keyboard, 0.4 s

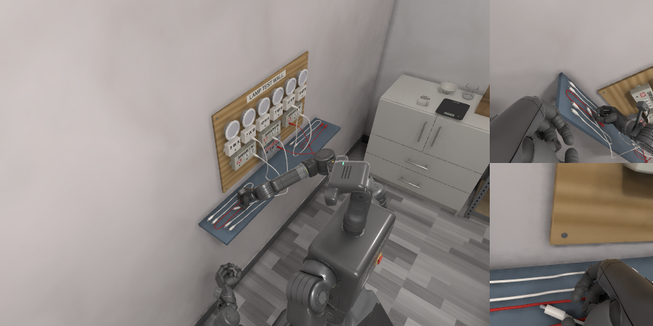R -87 1247 1049, -40 91 -14, -31 1 95, 9, tips 18 30 106, 18 65 108, 6 44 74, -10 40 66, -21 39 60. L -89 1131 657, 58 5 82, 78 -32 -53, 0, tips 17 -37 106, 19 -57 108, 6 -43 74, -10 -40 66, -22 -39 59. Base. Camera 2149, -3 68 73, 100 5 0

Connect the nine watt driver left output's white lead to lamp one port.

R> a10 f23 s2 x1
